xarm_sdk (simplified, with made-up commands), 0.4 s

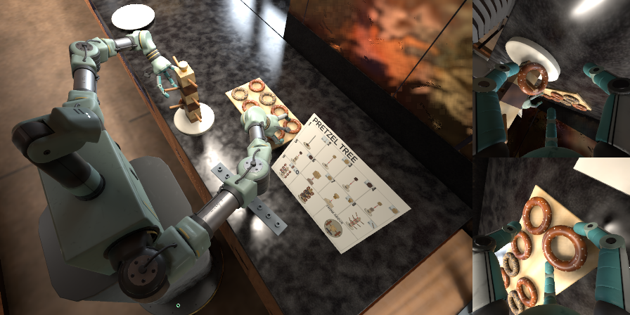R 700 106 953, 64 2 -77, -77 -2 -64, 92, tips 0 -61 147, 45 22 147, -46 22 147. L 418 537 989, 21 -66 -72, 15 75 -64, 113, tips 0 64 147, 56 -32 147, -56 -32 147. Base. Camera 174 -362 1888, 27 42 -87, 84 -54 1
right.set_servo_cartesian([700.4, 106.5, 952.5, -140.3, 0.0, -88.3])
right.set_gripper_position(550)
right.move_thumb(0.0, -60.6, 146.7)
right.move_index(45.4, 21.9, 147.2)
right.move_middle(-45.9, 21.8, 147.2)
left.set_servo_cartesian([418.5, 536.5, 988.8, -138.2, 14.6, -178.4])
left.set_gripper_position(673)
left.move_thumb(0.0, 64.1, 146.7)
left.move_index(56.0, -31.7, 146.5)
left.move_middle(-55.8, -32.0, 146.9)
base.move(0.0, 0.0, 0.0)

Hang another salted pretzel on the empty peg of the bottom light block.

right.set_servo_cartesian([678.3, 106.8, 981.7, -144.6, 6.1, -92.8])
right.set_gripper_position(461)
right.move_thumb(0.0, -60.9, 146.7)
right.move_index(28.1, 19.7, 145.7)
right.move_middle(-28.7, 19.1, 145.9)
left.set_servo_cartesian([418.3, 536.5, 988.8, -138.2, 14.6, -178.4])
left.set_gripper_position(671)
left.move_thumb(0.0, 63.9, 146.7)
left.move_index(55.9, -31.8, 146.6)
left.move_middle(-55.6, -32.0, 147.0)
base.move(0.2, 0.0, 0.0)
